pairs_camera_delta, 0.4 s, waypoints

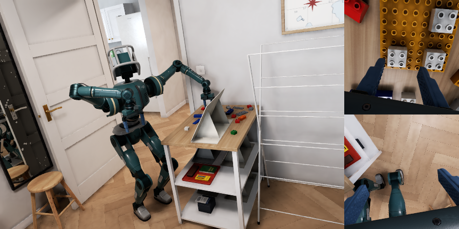R -223 74 1533, 17 93 33, -71 34 -61, 110. L 322 -68 2219, 16 94 31, 84 4 -54, 52. Base. Camera 1531, -17 -93 -33

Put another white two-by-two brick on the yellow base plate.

R: position x=+0 y=+0 z=+0 | L: position x=+18 y=-1 z=-33 rotation rx=+2.6 ry=+30.1 rz=+11.6 grip=-1 | base forward=+0 left=+0 turn_left=+0.0
